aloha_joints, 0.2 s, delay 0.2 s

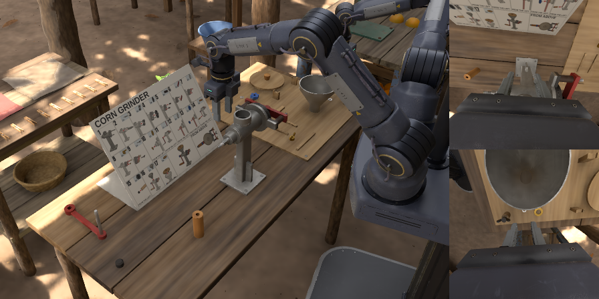R joints 90 51 76 108 106 -71 -62, 351 -448 937, 0 2 -100, 97 -25 0, 28. L joints -18 47 -6 72 -16 67 6, 567 106 1045, 0 0 -100, -25 -97 0, 43. Torso joints 597. Base. Camera 94 1148 1856, 32 -70 -64, -91 -41 -1
[-0.309, 0.822, -0.103, 1.251, -0.287, 1.167, 0.113, 0.39, 1.569, 0.887, 1.333, 1.891, 1.844, -1.243, -1.082, 0.26, 0.597, 0.000, 0.000, 0.000]

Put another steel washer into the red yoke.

[-0.309, 0.821, -0.103, 1.253, -0.287, 1.166, 0.113, 0.40, 1.504, 1.019, 1.177, 1.892, 1.655, -1.160, -0.998, 0.26, 0.597, 0.000, 0.000, 0.000]
